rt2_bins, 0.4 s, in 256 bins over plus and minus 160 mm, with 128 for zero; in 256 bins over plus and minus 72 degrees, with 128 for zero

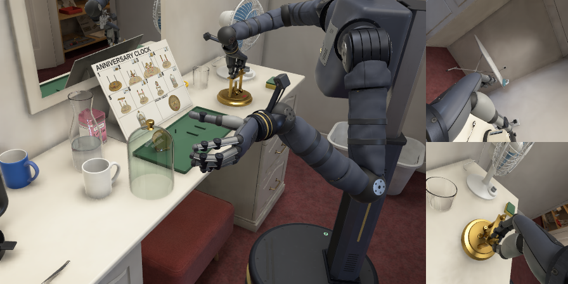R 410 -431 135, 0 0 -100, -43 -90 0, 6, tips 9 36 124, 24 59 125, 6 56 125, -9 41 57, -21 41 52. L 447 562 389, 97 20 12, 19 -98 10, 96, tips 15 12 123, 21 -106 124, 4 -106 125, -13 -107 122, -28 -104 102. Camera 372 1229 762, 5 -86 -51, -99 -9 5

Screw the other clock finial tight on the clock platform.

0 129 128 128 128 128 127 208 127 119 129 128 134 129 128 134 128 128 127 129 128 128 129 128 128 128 128 128 128 0 128 128 128 128 128 128 128 128 128 128 128 128 128 128 128
